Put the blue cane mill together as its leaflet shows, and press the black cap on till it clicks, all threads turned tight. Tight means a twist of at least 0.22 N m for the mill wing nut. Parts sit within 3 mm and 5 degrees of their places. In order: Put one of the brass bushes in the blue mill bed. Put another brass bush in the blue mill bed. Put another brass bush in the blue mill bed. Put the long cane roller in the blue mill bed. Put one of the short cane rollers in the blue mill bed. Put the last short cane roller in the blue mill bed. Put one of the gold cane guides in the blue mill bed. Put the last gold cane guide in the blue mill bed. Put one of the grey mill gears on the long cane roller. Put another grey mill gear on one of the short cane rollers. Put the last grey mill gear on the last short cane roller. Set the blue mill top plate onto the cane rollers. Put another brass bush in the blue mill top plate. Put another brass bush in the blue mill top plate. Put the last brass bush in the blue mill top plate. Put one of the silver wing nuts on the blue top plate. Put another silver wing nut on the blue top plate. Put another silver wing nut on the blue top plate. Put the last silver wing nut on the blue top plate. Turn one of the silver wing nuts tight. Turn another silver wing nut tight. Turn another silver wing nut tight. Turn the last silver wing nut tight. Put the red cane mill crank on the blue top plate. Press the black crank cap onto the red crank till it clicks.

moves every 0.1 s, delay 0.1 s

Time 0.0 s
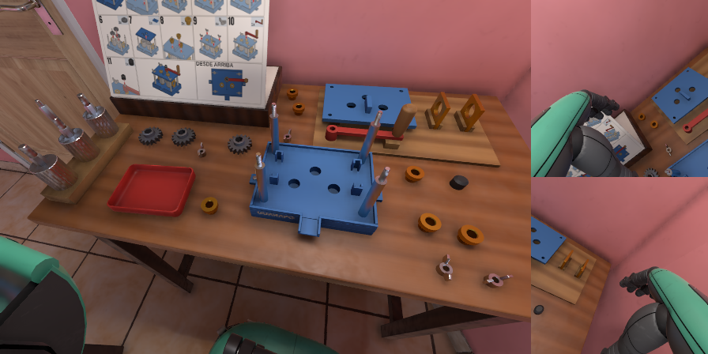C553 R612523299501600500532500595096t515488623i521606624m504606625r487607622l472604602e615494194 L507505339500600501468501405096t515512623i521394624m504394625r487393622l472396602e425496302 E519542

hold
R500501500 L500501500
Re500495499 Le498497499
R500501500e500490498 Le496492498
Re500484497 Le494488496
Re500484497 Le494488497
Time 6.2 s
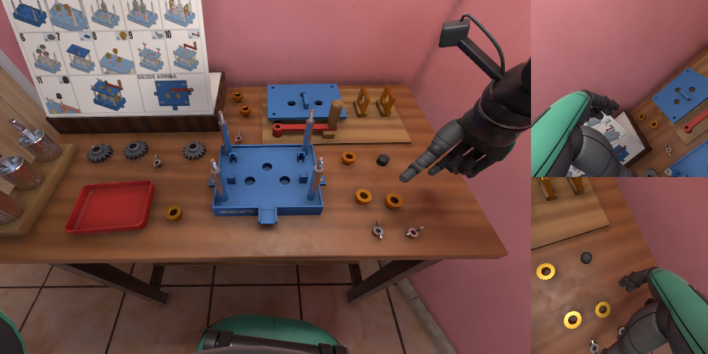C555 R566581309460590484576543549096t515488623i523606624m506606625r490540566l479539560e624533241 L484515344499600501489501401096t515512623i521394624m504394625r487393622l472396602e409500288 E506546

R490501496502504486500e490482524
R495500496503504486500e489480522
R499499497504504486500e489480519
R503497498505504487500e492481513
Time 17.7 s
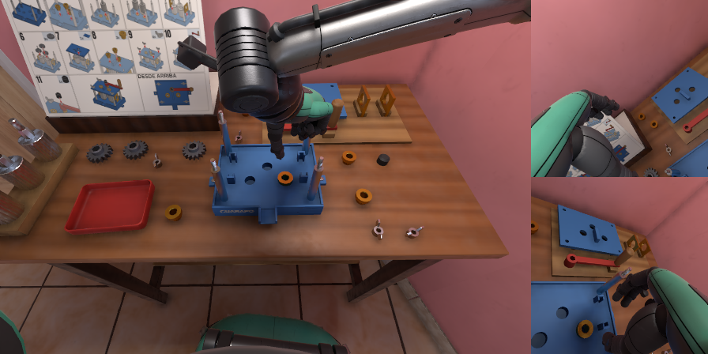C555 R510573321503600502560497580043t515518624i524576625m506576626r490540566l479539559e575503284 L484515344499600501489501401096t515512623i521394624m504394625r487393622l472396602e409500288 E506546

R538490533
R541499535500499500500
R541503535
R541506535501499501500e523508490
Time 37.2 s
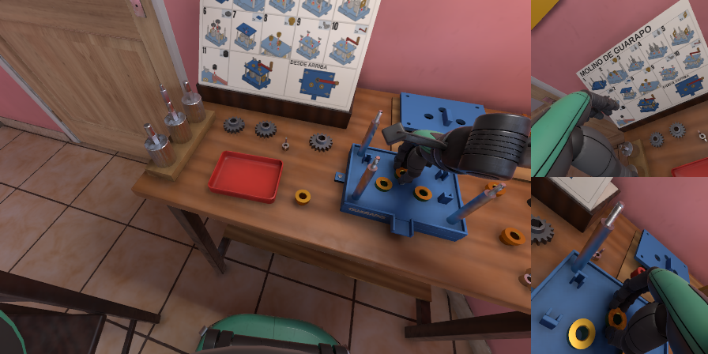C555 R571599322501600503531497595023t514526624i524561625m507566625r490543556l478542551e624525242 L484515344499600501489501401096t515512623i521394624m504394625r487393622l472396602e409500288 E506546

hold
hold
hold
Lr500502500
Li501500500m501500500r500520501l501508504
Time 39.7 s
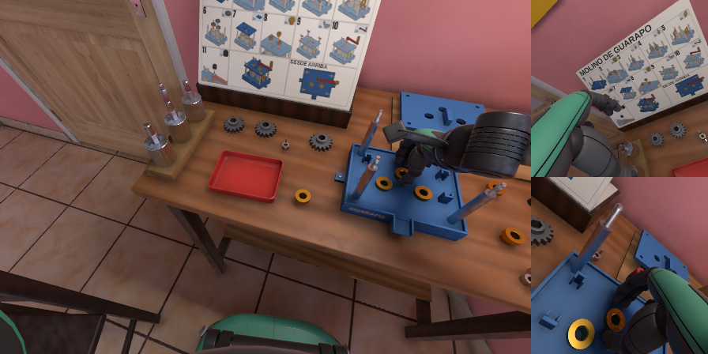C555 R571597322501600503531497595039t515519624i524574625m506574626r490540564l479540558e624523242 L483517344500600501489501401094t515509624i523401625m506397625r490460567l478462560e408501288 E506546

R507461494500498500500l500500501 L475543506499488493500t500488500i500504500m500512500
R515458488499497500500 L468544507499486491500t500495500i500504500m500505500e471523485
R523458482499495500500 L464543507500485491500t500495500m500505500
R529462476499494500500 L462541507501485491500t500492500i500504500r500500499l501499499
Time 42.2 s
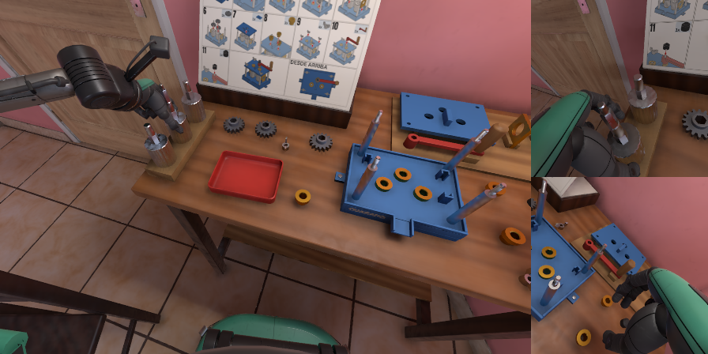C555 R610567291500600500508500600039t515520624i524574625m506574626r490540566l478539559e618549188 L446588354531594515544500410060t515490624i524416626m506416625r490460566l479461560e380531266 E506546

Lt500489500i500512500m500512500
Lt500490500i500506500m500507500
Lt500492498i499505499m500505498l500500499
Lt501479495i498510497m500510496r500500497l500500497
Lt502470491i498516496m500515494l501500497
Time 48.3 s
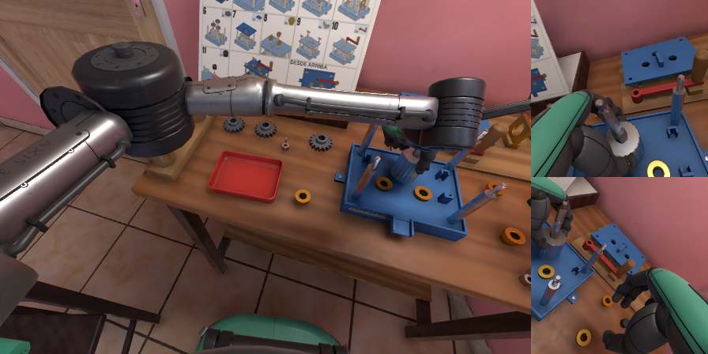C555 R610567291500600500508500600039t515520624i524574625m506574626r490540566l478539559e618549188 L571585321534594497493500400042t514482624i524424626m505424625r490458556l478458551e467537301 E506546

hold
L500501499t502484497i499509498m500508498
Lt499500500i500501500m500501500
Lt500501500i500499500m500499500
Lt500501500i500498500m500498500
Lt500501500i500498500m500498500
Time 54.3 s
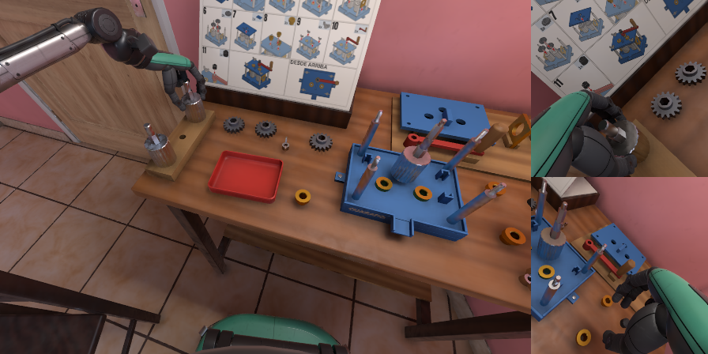C555 R610567291500600500508500600039t515520624i524574625m506574626r490540566l478539559e618549188 L452589373511599491439500421043t515482624i524424625m506424625r490460563l479461557e394541283 E506546

Ll501499498
Lr500500497l500500498
hold
L500495499m500517495r500499497l500500498
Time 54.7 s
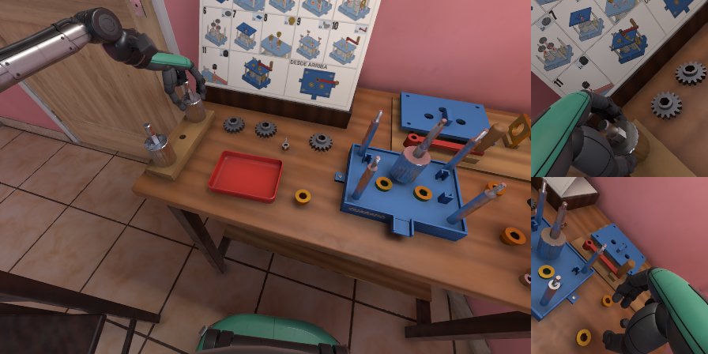C555 R610567291500600500508500600039t515520624i524574625m506574626r490540566l478539559e618549188 L452589373511599491439500420042t515482624i524425625m506424625r490460560l479460554e394541283 E506546

L500487499e498492500
L501478499
L504470499r500499498l500499499
L513467494501498500500
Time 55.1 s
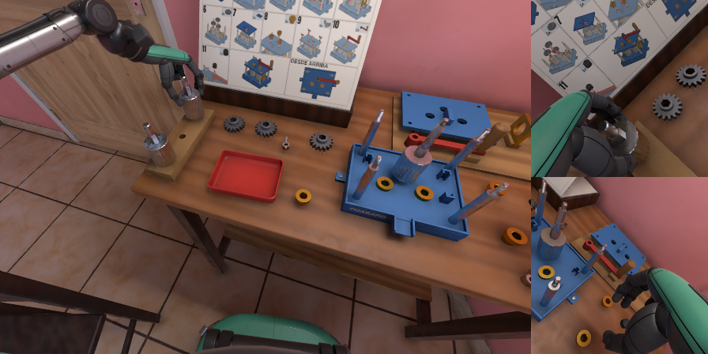C555 R610566291501600500508500600039t515520624i524574625m506574626r490540566l478539559e618549188 L452584372511599491440499420042t514482624i525425625m506424626r490459558l479460552e394538283 E506546

L525467487500494500500
L536471481500492500500r499499499l500499499
L543477476500491500500
L546481474500491500500
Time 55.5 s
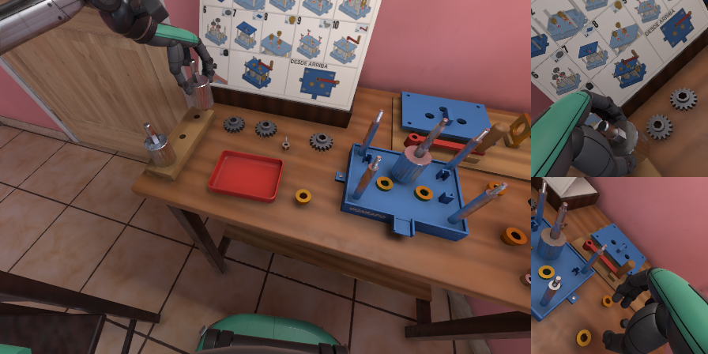C555 R610567291501600500508500600039t515520624i524574625m506574626r490540566l478539559e618549188 L463574367511599492446500416042t514482624i525425625m506424626r490458556l478459551e394535283 E506546

L548483474500490500500
L548486473500491500500e512492511
L548488473500491499500e516492514
L548489473500491499500e520493516
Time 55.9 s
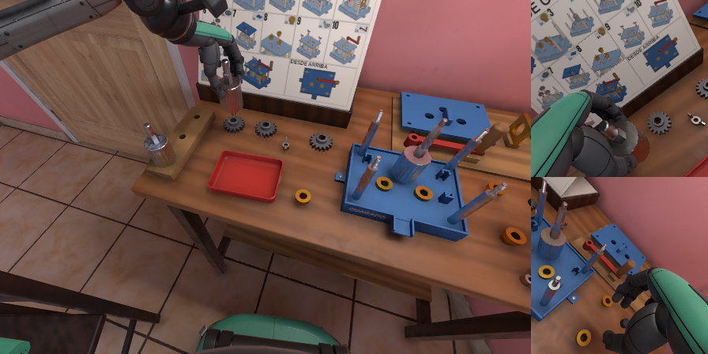C555 R610567291501600500508500600039t515520624i524574625m506574626r490540566l478539559e618549188 L482569356512599494458500409042t514482624i525425625m506424626r490457556l478458551e397533286 E506546

L549491473499491500500e525495519
L549492473499492500500e530495520
L549494473500492500500e533495520
L549494473500492500500t505469491i497517497e538494520
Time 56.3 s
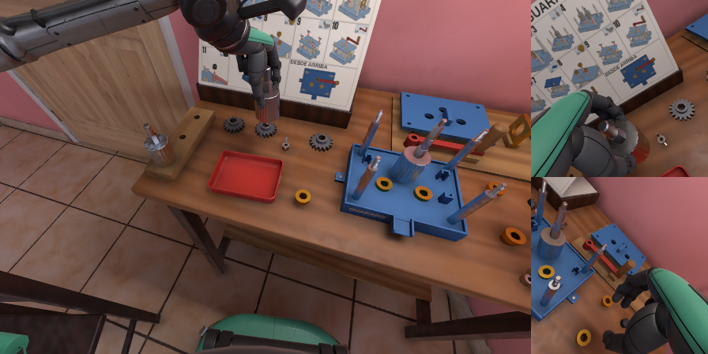C555 R610567291501600500508500600039t515520624i524574625m506574626r490540566l478539559e618549188 L499567347513599495468499405042t514482624i525425625m506424626r490457556l478458551e406531294 E506546

L549496472500491500500e543495519
L549496472500491500500e546495517
L549497472500491500500e550495514
L548499473500491500500e552496511
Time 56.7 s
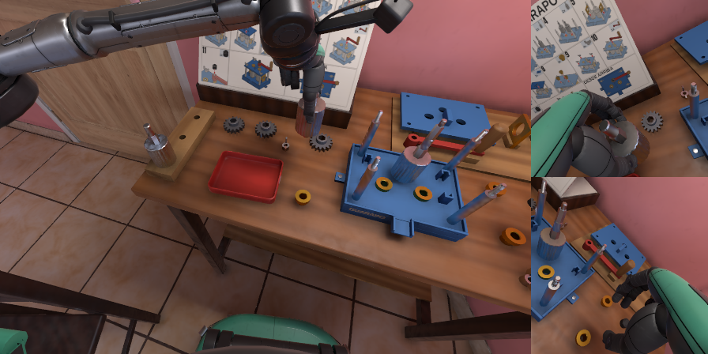C555 R610567291501600500508500600039t515520624i524574625m506574626r490540566l478539559e618549188 L519566336514599497480500402042t516482624i523425626m506425626r490457556l478458551e423529301 E506546

L548500473500491500500e554496507
L548503473500491500500t502468491e556497503
L548504473501491500500e558498499
L545508474501491500500e556501495
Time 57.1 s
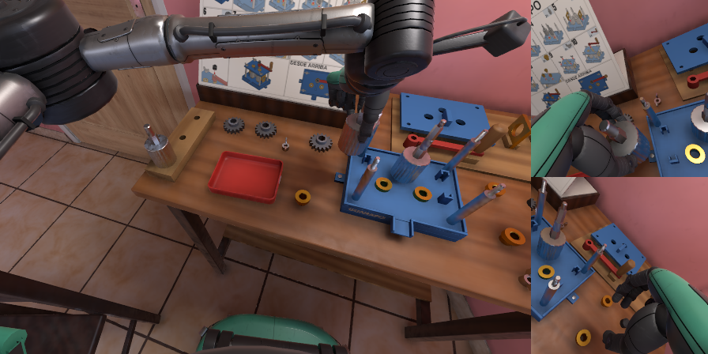C555 R610567291501600500508500600039t515520624i524574625m506574626r490540566l478539559e618549188 L542568324514599499495500400042t516482624i523425626m506425626r490457556l478458551e445528304 E506546

L541512476500491500500e552504491
L532515481500492500500e541506490
L521517487500495500500e527508492
L510514493e513507496
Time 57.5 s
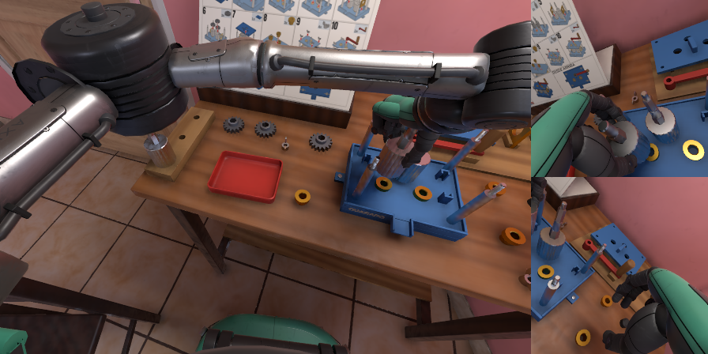C555 R610567291500600500508500600039t515520624i524574625m506574626r490540566l478539559e618549188 L557575316514599501507500400042t515482624i523425626m506425626r490457556l478458551e466529301 E506546

L503506497500499499500e505503498
Le500500500
hold
Lt501468491
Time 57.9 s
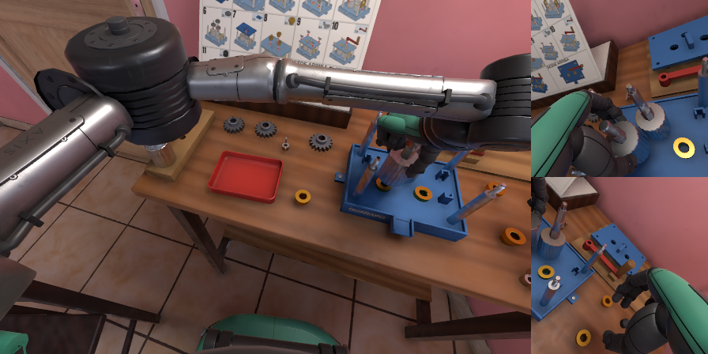C555 R610567291500600500508500600039t515520624i524574625m506574626r490540566l478539559e618549188 L559578315514599501508500400042t515482624i523425626m506425626r490457556l478458551e470532300 E506546

hold
L499496500
L499495500
hold
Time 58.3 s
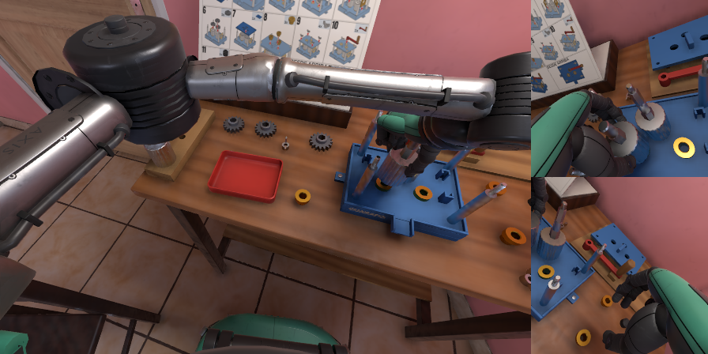C555 R610567291500600500508500600039t515520624i524574625m506574626r490540566l478539559e618549188 L559578315514599501508500400042t514482624i523425626m506425626r490457556l478458551e469531300 E506546

hold
hold
L499500500501500499500
L498504501502499499500
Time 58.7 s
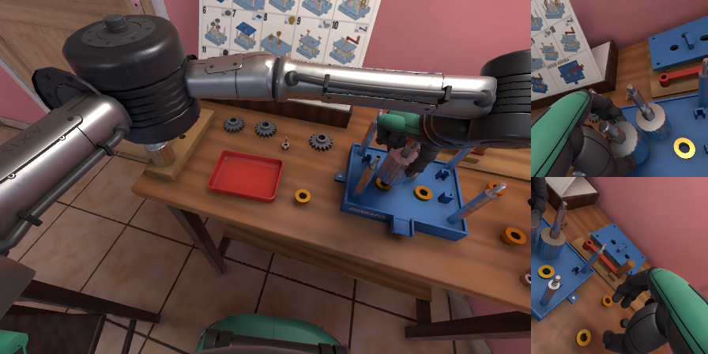C555 R610567291500600500508500600039t515520624i524574625m506574626r490540566l478539559e618549188 L559578315514599501508500400042t514482624i523425626m506425626r490457556l478458551e469531300 E506546

L498507501
L499507500
L500506499
L500506499
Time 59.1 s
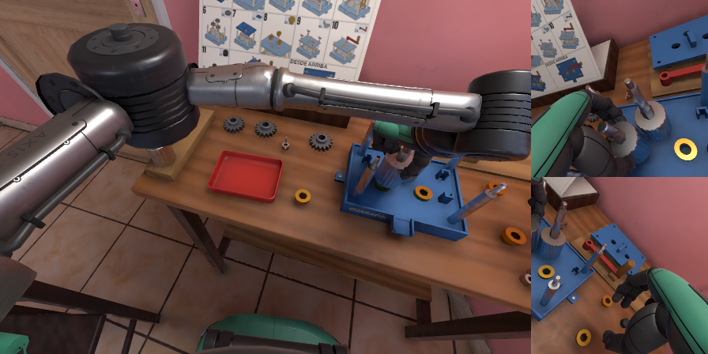C555 R610567291500600500508500600039t515520624i524574625m506574626r490540566l478539559e618549188 L559581315515599503509501400042t514482624i523425626m506425626r490457556l478458551e469533300 E506546

L499506499
L499505499
L499502499
hold
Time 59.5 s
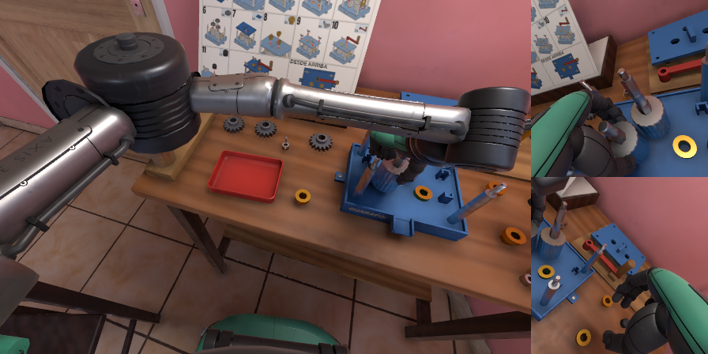C555 R610567291500600500508500600039t515520624i524574625m506574626r490540566l478539559e618549188 L559585315515599502509501400042t514482624i523425626m506425626r490457556l478458551e469535300 E506546

Lt504468491
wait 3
L500499500t502483497i499508499m500509498
Lt499500500i500501500m500501500
L499499499t500501500i500499500m500499500
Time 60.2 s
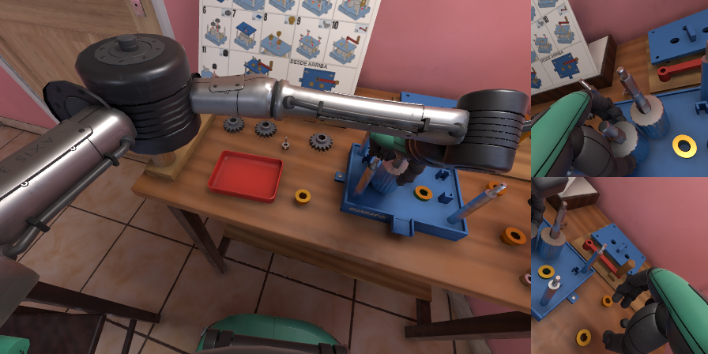C555 R610567291500600500508500600039t515520624i524574625m506574626r490540566l478539559e618549188 L559585315515599503509501400043t514482624i523425626m506424626r490457556l478458551e469535300 E506546

Lt500501500i500498500m500498500
Lt500501500i500498500m500498500
Lt500502500i500498500m500498500
Lt501507499i500493499m500493499r500500503l500501503
L500500500i500494499m500494499r500501504
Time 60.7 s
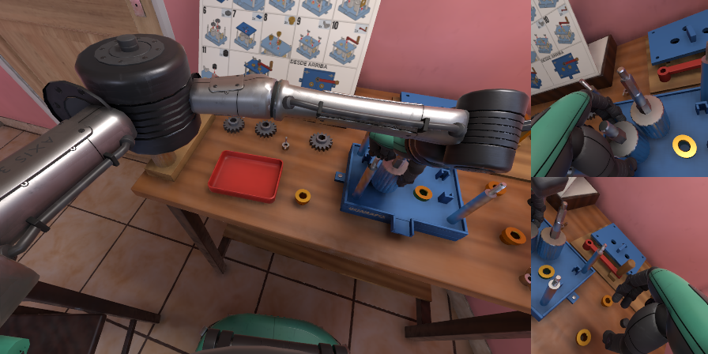C555 R610567291500600500508500600039t515520624i524574625m506574626r490540566l478539559e618549188 L559585315515599503509501400049t514485625i524422626m506421626r490457556l478458551e469535300 E506546

Lt501503500m500497500r500502507l501502506
Li500499500
L500494500i500501500m501501500r500500504l500500503
L500484500i500501500r500500502l500500502e499490501
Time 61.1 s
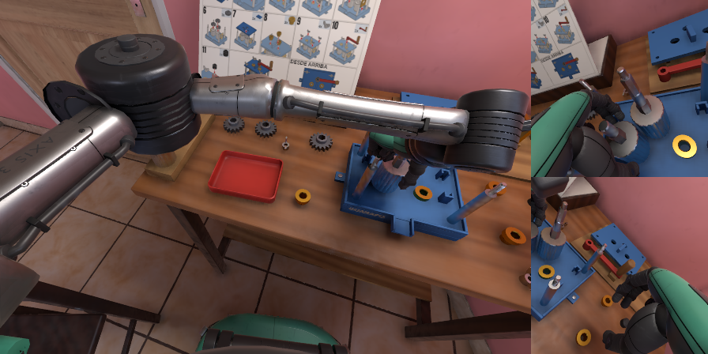C555 R610567291500600500508500600039t515520624i524574625m506574626r490540566l478539559e618549188 L559585315515599503509501400060t515491624i524416625m506416626r490459563l479461557e469535300 E506546

R494494502500499501500t500495500i500506500m501506499 L498474500r500500502e496485502
R485486507500498501500t500489500i500511500m501511499 L495468501
R472481513500496501500t500489500i500511500m500511500 L487463504r500500501l501500501e487476504
R459483518500494501500 L477458507e479460504
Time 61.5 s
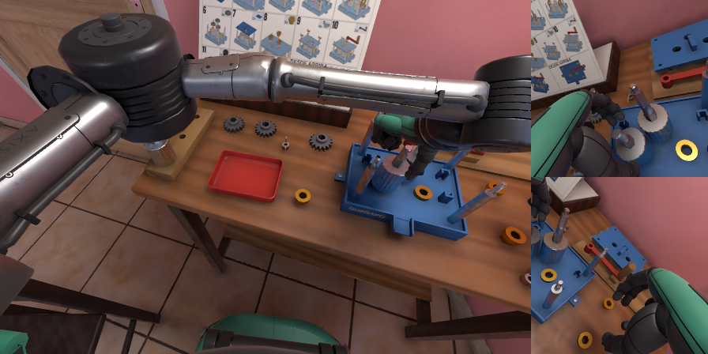C555 R609565291500600500507500600045t515517624i524577625m506577625r490540566l478539559e619548190 L559578315515599503509501400058t515490624i524417625m507417625r490459565l478461558e468530301 E506546

R451488521500492501500m500502500 L468456510499499501500e471456503
R448491522500492501500 L462458511499499502500e467466502
R447494521500493502500 L459463511
R447495521500493502500 L457465512500500502500
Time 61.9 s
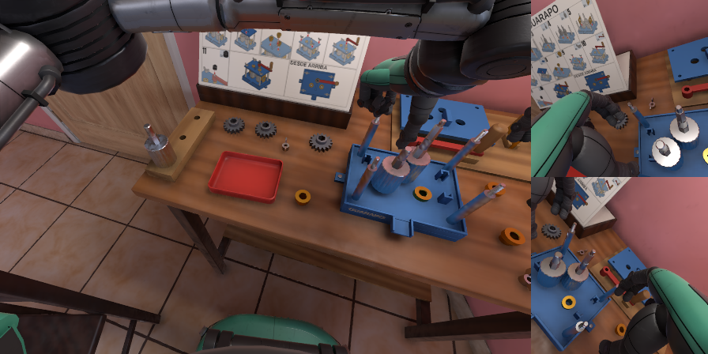C555 R590559300499600500497500600063t515508624i524586625m506586625r490540566l478539559e626538203 L547560319514599502510501400058t515490624i524417625m507417625r490459566l479461559e457516302 E506546

R447497520500493502500 L454467513
R447497519500493502500 L453469514499499502500
R446498518500494502500 L452471514499499502500e458489494
R446499518500494502500e490466548 L452472514
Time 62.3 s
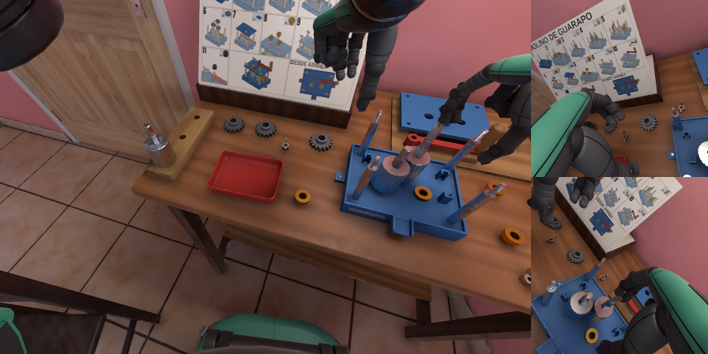C555 R568558309497600499487501599063t515508624i524586625m506586625r490540566l478539559e628525221 L528546324512599503510501401058t515490624i524417625m507417625r490459566l479461559e440512302 E506546

R446500518501494502500e485466547 L451473514499500502500
R446500518501494501500 L451474514499499502500
R446501517500494501500 L450476514500499502500
R445501516500493502500 L450476514500499502500
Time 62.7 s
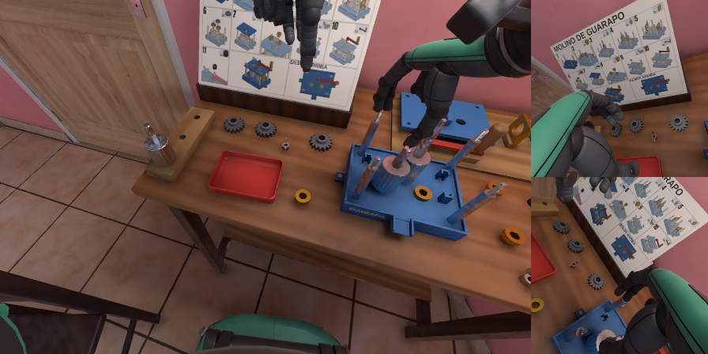C555 R546558316495600499478500598063t515508624i524586625m506586625r490540566l478539559e622511241 L508535330510599502511500401058t515490624i524417625m507417625r490459566l479461559e423508298 E506546

R445502515500493502500e470481543 L450477514
R445502514501494502500e466483541 L450477514499500502500
R445503513500494502500e464488539 L449478514500500502500
R445503513500494502500e462493537 L448480514500499502500
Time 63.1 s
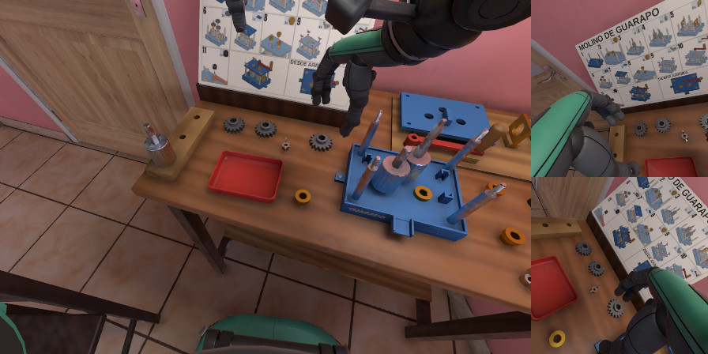C555 R526559322494600497470501595063t515508624i524586625m506586625r490540566l478539559e609503260 L490527335509600502512501401058t515490624i524417625m507417625r490459566l479461559e409509292 E506546

R445504513500494502500e460495534 L448481515500499502500
R445504512501494502500e458497531 L448481515500499502500
R445505511500494502500e457499528 L448482515500499502500
R445505511500494502500 L448483514500499502500
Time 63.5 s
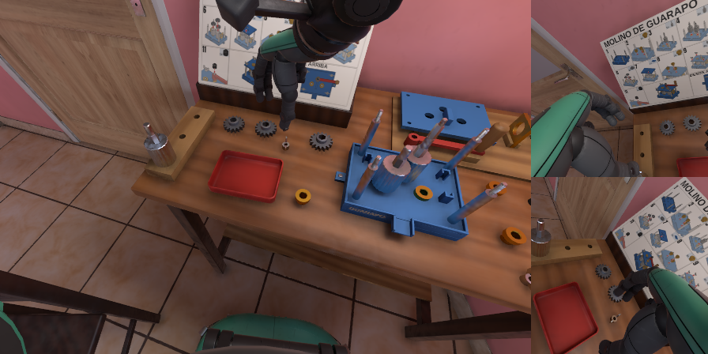C555 R501560327493600496461501592063t515508624i524586625m506586625r490540566l478539559e593500274 L467518342506600501513500401058t515490624i524417625m507417625r490459566l479461559e398510285 E506546

R445507510500493502500 L448485514
R445508509501493502500 L447486515500499502500
R445509509501493502500e454510517 L446489516e488502487
R445510508500494502500e452511513 L446491515500499502500e489499487
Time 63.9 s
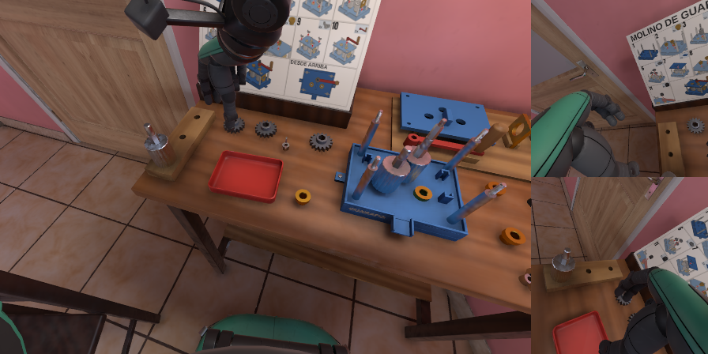C555 R478564331491599494452501588063t515508624i524586625m506586625r490540566l478539559e574503285 L445511348504600501514500401058t515490624i524417625m507417625r490459566l479461559e392511279 E506546

R446512507500493502500e452514511 L450498513500499502500
R446514506500492502500e454526510 L456508512500499502500
R450518507500493502500e459540509 L469519509
R457523506500494502500e462548507 L485524505
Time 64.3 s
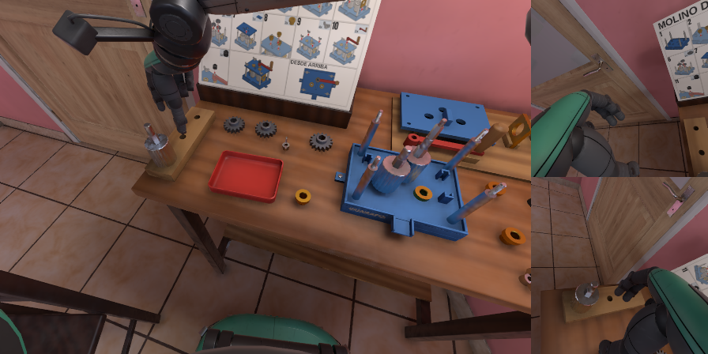C555 R455569334490599492443501582063t515508624i524586625m506586625r490540566l478539559e554509290 L424511354501600500515500401058t515490624i524417625m507417625r490459566l479461559e387512274 E506546

R469526505501496502500e473545503 L497520501500500501500
R484527503501498501500e487538500 L502510499
R496521502e496526500 L502502499
R501511502
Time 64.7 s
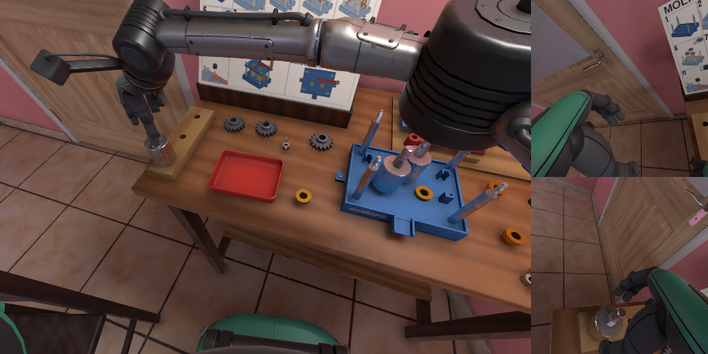C555 R441579335490599491438501578063t515508624i524586625m506586625r490540566l478539559e542527291 L420518355500600500515500401058t515490624i524417625m507417625r490459566l479461559e385516271 E506546

hold
hold
hold
hold
hold
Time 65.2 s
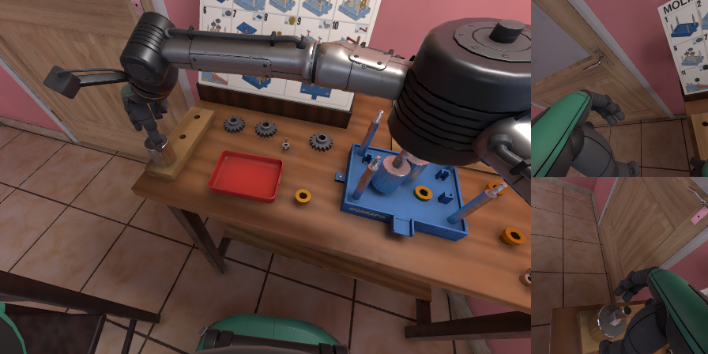C555 R441582335489599491438500579063t515508624i524586625m506586625r490540566l478539559e542530291 L420518355500600500515500401058t515490624i524417625m507417625r490459566l479461559e385516271 E506546

R501500501 L501500500
hold
R501500500
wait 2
R501507501
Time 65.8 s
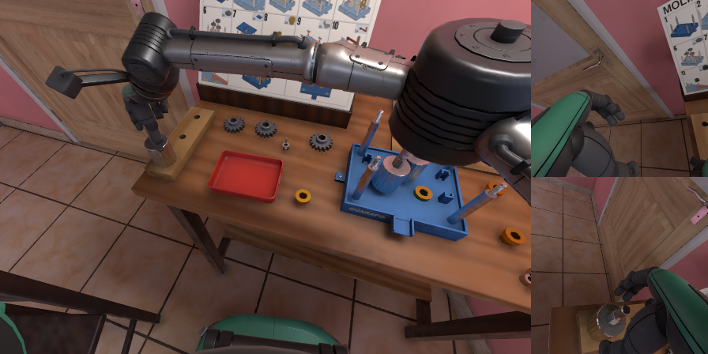C555 R441582335489599491438500579063t515508624i524586625m506586625r490540566l478539559e542530291 L421519355500600500515500401058t515490624i524417625m507417625r490459566l479461559e385516271 E506546

R502515503e502513499
R502518503e501517499
R501514502t500504500i500497500m500497500e500515499
R500509500t500509500i500491500m500492500
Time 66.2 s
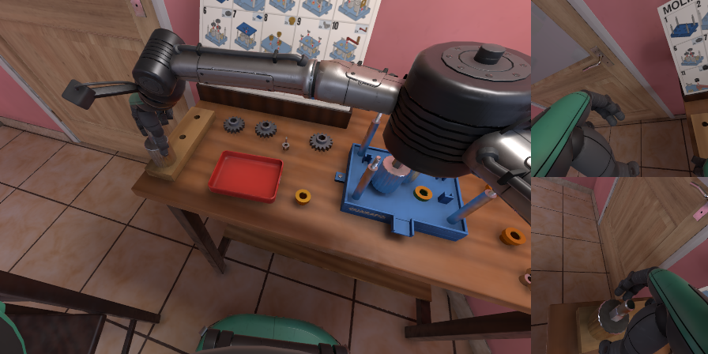C555 R442587336489599491438500579063t515508624i524586625m506586625r490540566l478539559e542534291 L421519355500600500515500401058t515490624i524417625m507417625r490459566l479461559e385516271 E506546

R500505499t500513500i500488500m500488500
R500502500t500511500i500488500m500488500
Rt500506500i500499500m500499500
Rt501509498i499495499m500496498r500500499l500500499
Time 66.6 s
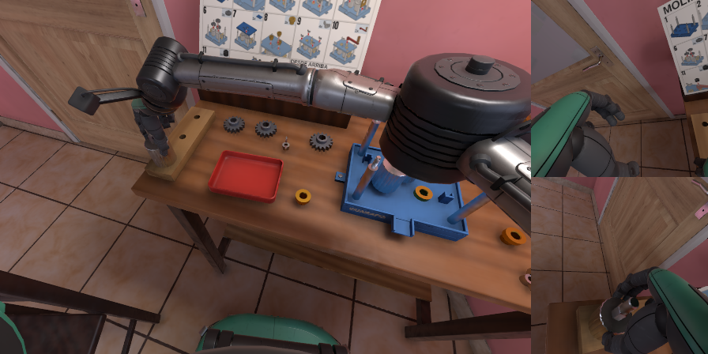C555 R442589337489599492438500579044t515517625i524577626m507576626r490540566l478539559e542536291 L421518355500600500515500401058t515490624i524417625m507417625r490459566l479461559e385516271 E506546

Rt502521495i498490498m499491497r500500497l501500497
Rt502529492i498484497m499485496
Rr500500497l501501497
Rt503530491i498481496m500483495r500500497
Rr500500497l500500498
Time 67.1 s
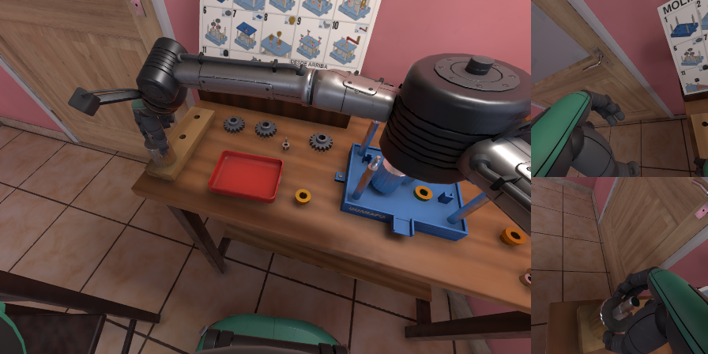C555 R442589336489599491438500578042t515520624i524577625m506576625r490540563l479540556e542536291 L421519355500600500515500401058t515490624i524417625m507417625r490459566l479461559e385516271 E506546

Rr500500497l500500498
hold
R500499499t502530491r500501497l500501498
R500492499
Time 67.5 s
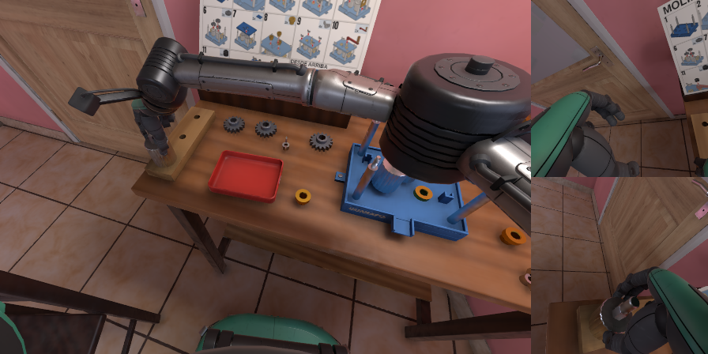C555 R442589336489599491438500578042t515520624i524577625m506576625r490540559l479540554e542536291 L421519355500600500515500401058t515490624i524417625m507417625r490459566l479461559e385516271 E506546

R500483499
R500474500i498482496r499501498l500501498 L501499499
R500468499
R501461499
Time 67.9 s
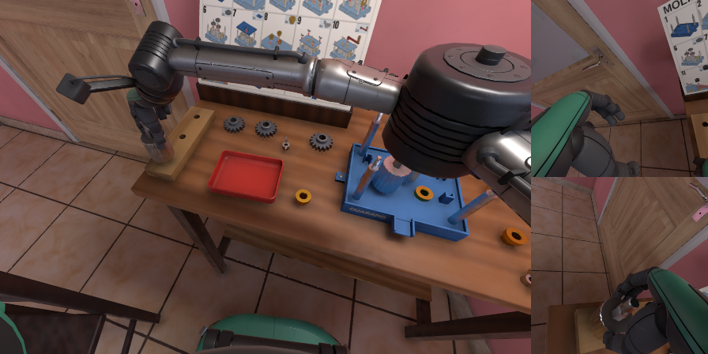C555 R442584336490599491438500579042t514519624i524576625m506576625r490542557l478542551e542534291 L421519355500600500515500401058t515490624i524417625m507417625r490459566l479461559e385516271 E506546

R500456499
R500459500e500480499
R500468499e499479499
R501480499e500485499
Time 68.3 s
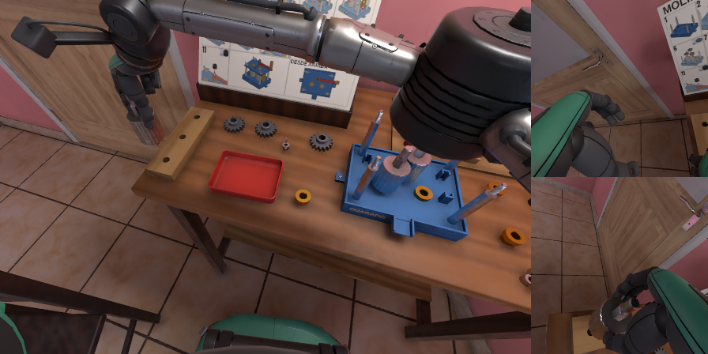C555 R442569336489599491438500579042t514519624i524576625m506576625r490542556l478542551e542528291 L421519355500600500515500401058t515490624i524417625m507417625r490459566l479461559e385516271 E506546

R501491499e502494499
Re500498500
hold
hold
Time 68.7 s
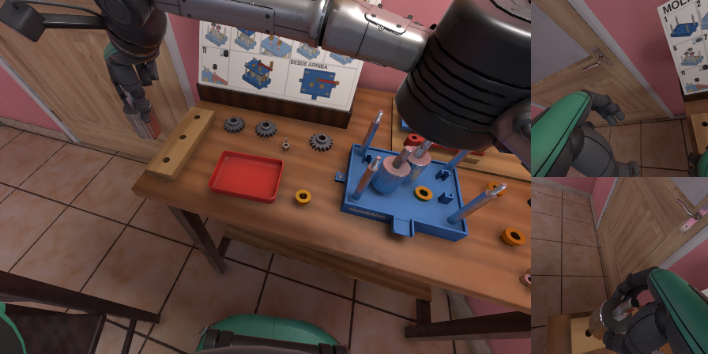C555 R442566336490599491438500579042t514519624i524576625m506576625r490542556l478542551e542525291 L421519355500600500515500401058t515490624i524417625m507417625r490459566l479461559e385516271 E506546

hold
hold
R500496498
R500496498
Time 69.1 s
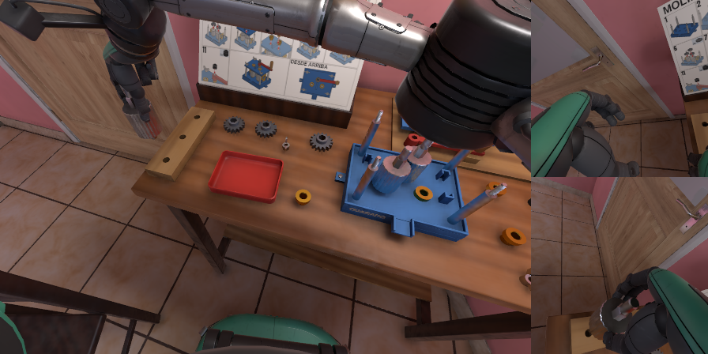C555 R442566336490599491438500579042t514519624i524576625m506576625r490542556l478542551e542524291 L421519355500600500515500401058t515490624i524417625m507417625r490459566l479461559e385516271 E506546

R500496498
hold
hold
hold
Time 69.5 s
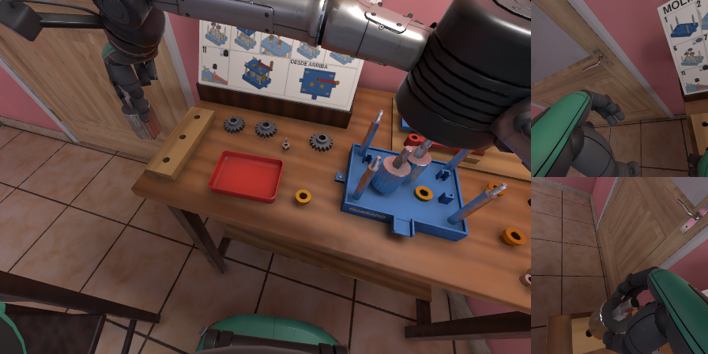C555 R442566336489599491438500579042t514519624i524576625m506576625r490542556l478542551e542524291 L421519355500600500515500401058t515490624i524417625m507417625r490459566l479461559e385516271 E506546

B501499497
Rt504530491r500501500 B503495488
B506489474
B510482460
